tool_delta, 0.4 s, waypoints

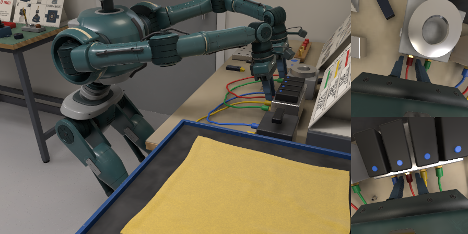R 291 490 1014, 23 97 -11, -44 0 -90, 31. L 383 490 1199, 22 97 -11, -44 0 -90, 32. Base. Camera 547, -2 48 88, 100 4 0

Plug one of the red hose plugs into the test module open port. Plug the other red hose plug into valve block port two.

R493499435500500500540 L492501434500500500540
